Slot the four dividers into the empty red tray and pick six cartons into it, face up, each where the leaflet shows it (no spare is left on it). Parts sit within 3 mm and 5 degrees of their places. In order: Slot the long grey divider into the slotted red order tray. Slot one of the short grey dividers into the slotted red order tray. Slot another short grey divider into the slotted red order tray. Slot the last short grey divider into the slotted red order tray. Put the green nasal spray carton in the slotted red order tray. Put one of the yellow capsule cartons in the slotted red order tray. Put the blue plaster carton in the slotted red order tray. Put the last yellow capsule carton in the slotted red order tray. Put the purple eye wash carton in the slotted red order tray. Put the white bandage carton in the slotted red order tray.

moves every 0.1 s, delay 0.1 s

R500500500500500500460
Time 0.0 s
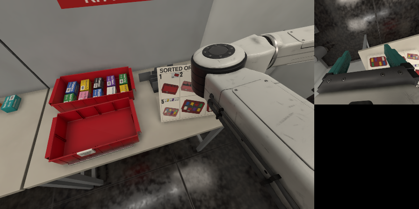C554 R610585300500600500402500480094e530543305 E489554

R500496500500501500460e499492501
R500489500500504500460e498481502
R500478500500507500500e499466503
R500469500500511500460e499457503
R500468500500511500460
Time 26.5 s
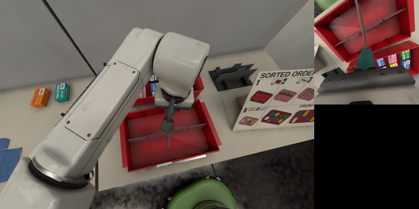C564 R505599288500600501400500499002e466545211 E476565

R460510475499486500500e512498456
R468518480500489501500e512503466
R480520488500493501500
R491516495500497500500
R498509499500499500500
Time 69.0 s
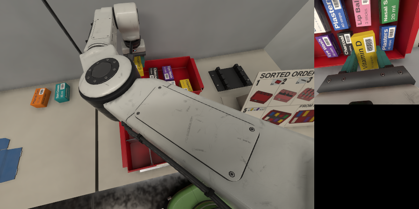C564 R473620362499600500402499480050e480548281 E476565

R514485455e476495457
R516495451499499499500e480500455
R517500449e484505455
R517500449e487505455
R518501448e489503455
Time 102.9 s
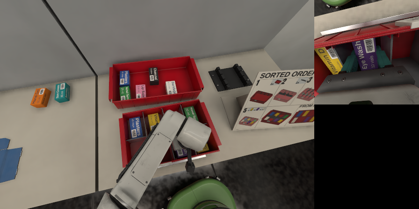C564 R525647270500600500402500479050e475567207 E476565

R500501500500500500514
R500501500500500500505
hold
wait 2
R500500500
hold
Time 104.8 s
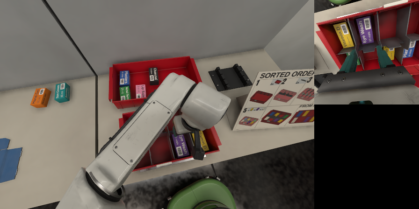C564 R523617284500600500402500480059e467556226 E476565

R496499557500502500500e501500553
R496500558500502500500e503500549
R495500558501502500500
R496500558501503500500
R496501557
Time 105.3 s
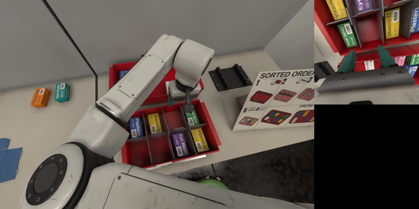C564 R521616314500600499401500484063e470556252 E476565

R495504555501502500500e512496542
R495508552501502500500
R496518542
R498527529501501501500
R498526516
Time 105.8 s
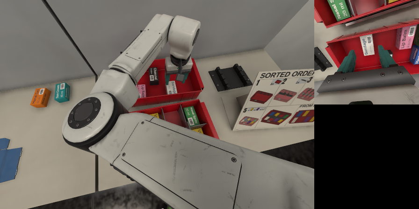C564 R519620338501600499401501487063e475556268 E476565

R499519506
R499510501
R499504500500500500500
hold
hold
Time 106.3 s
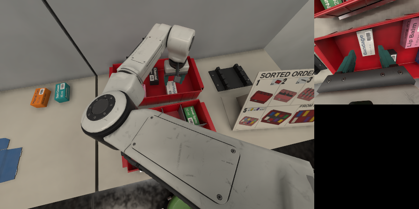C564 R518628343500600500401500488063e478560271 E476565

hold
R500505500
R500511500
R501520500
R501527501e505510500
R500531500
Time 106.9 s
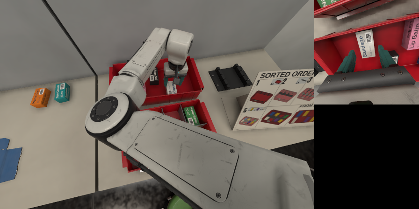C564 R518635343500600500401500488063e480563271 E476565

R500530500
R500524500
R500515500
R500507500
hold
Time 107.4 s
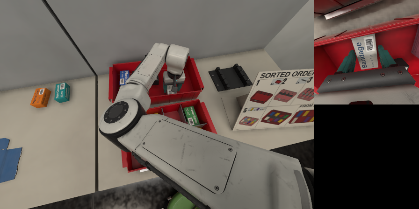C564 R518647343500600500401500488063e483568271 E476565

hold
R500499500500500500492
hold
hold
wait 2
R500500499500500500492
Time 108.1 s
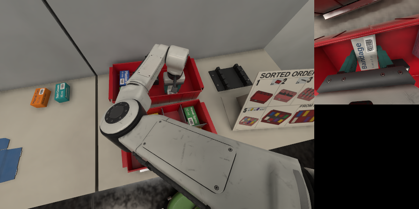C564 R518647343500600500401500488055e483569271 E476565

hold
R500500500500500500492
hold
R501500500500500500492
hold
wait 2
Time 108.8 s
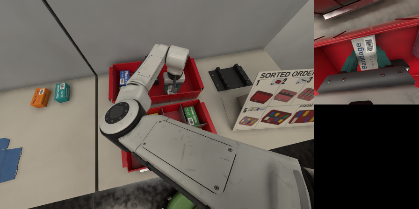C564 R518647343500600500401500488050e483569271 E476565

R500494500
R500486500
R499473500e492485500
R500463500e490480501
R500456500e490479501
R500455499e490479500
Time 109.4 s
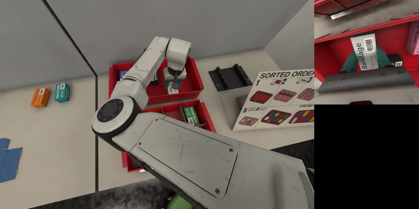C564 R518635343500600500401500488050e479562271 E476565

R497455495e489478497
R494457488e487479491
R488466475e483484476
R483477463500499500500e481490463
R479489454500498500500e481495452
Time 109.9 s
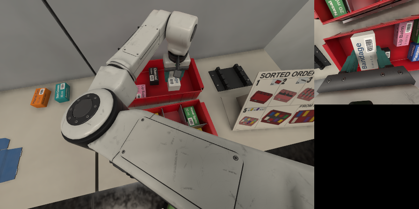C564 R516616337500600500401500488050e473553266 E476565

R477496451e484498447
R477500450499498499500e488500445
R477500449499498499500e491498443
R477500449499498500500e494496442
R476500450e498495441
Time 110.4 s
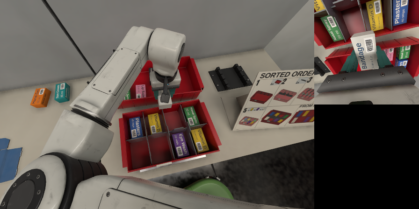C564 R504613312500600500401500485050e466552238 E476565

R476500450500498500500e503494440
R476500450500498500500e506491438
R477500450500498500500e511492440
R477500450499498500500e515492442
R477500450499498500500e518489443
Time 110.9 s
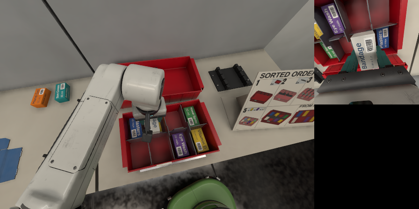C564 R491613283500600501402500481050e470548200 E476565

R478502452
R480509458500499500500
R484515466500498500500
R490517479
R496515491
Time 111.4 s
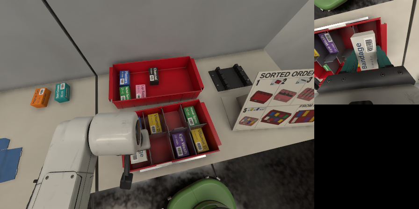C564 R481616263500600500402500479050e479545181 E476565

R499508498
hold
hold
R500505500
R500511501499500500500
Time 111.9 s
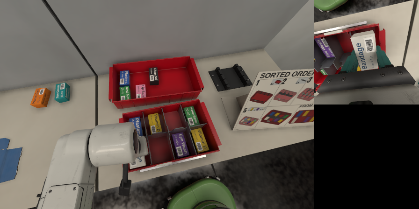C564 R480620260500600500402500478050e481547179 E476565

R500520501
R500526500
R500530500
R500530500
R500530500
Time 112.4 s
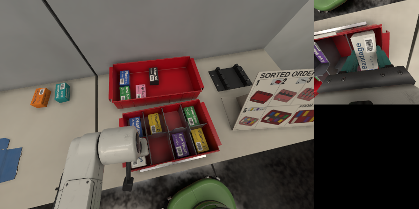C564 R480632260500600499402500478050e482553181 E476565

R501529500
R501523500
R500516500
R500511499
R500508500
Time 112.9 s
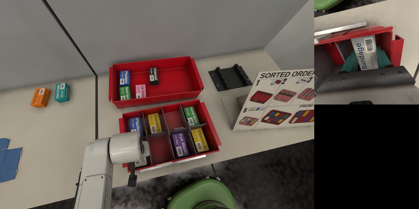C564 R480645260500600499402500478050e484561182 E476565

R500504500
hold
hold
R500500500500500500515
R500500500500500500505
hold
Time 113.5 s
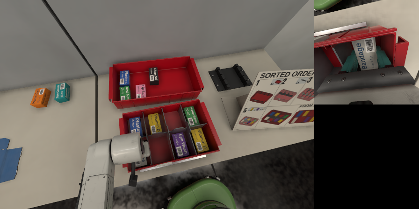C564 R480647260500600500402500478050e485562182 E476565

hold
hold
hold
hold
hold
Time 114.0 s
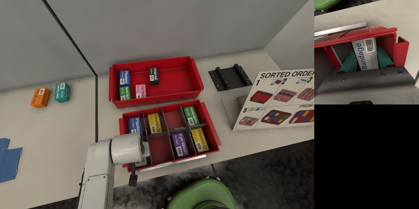C564 R480647260500600500402500478055e485562182 E476565

R500493500
R500485500
R500473500e495484496
R501463500e493477495
R500456500
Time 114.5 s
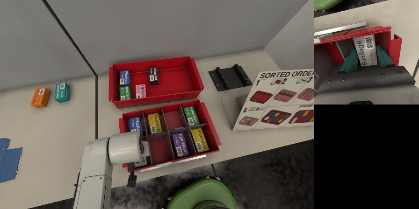C564 R480639260500600500402500478055e483556181 E476565

R500453500500500500539
R500449500
R500446500
R500447500
R500453500
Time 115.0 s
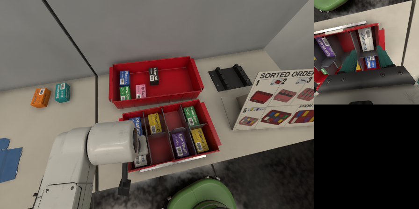C564 R480616260500600500402500478056e480545179 E476565

R501466500e497479498
R500479500e498486499
R500490501e498491500
Re499498500
hold
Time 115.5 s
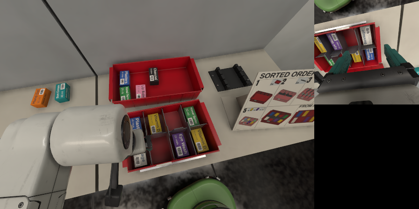C564 R480600260500600500402500478094e479535178 E476565

R500500500
hold
hold
hold
hold
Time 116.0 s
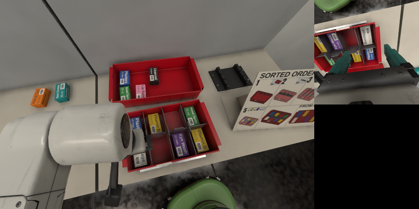C564 R480600261500600500402500478094e479535178 E476565

hold
hold
hold
hold
hold
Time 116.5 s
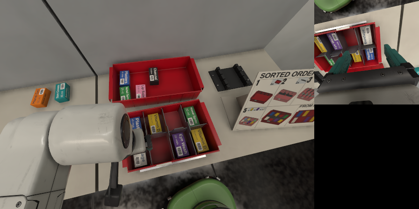C564 R480600261500600500402500478094e479535178 E476565

done
